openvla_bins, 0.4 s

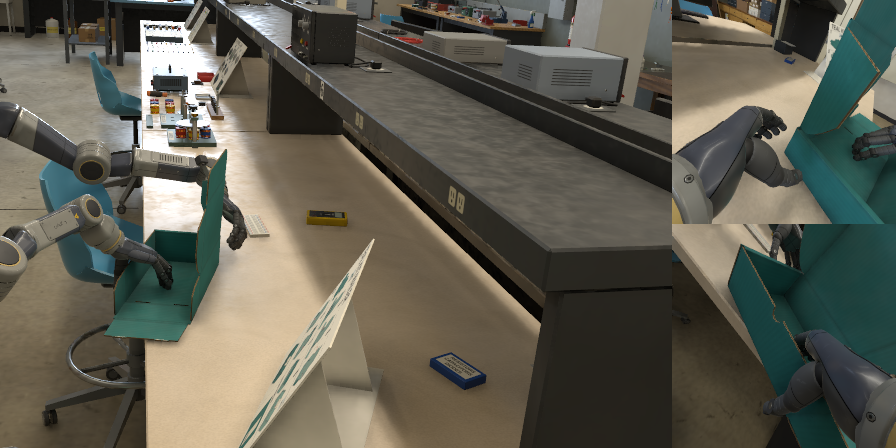R -436 143 1704, 1 93 37, 81 -22 54, 90, tips 15 -5 124, 21 99 126, 4 100 125, -12 99 122, -27 97 106. L -299 34 1895, -29 80 -53, -94 -15 31, 68, tips 15 -5 125, 21 -88 125, 4 -88 125, -13 -89 122, -27 -91 109. Base. Camera 1623, 7 -94 -33

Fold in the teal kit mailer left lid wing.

128 128 128 128 128 128 197 128 128 128 128 128 128 128 128 128 128 128 128 128 128 128 117 136 115 128 128 128 181 128 128 128 128 128 128 128 128 128 128 128 128 128 128 128 128 128 128
